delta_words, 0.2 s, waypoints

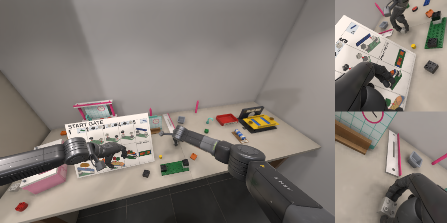R 57 664 535, 0 100 0, 5 0 100, 34, tips 15 22 125, 24 70 125, 6 72 125, -10 41 66, -22 39 60. L -245 552 328, 0 100 0, -56 0 -83, 49, tips 15 -15 124, 24 -78 125, 7 -78 125, -10 -40 66, -21 -39 59. Base. Camera 1484, 0 60 80, 100 0 0

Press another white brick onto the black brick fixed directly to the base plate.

R up 1 tipaway 0 close 8t500505500i500495500m500496500r500500500l500500499 L tipaway 0 close 1t500500500i500501500m500501500r500500500l500500500 B500501500
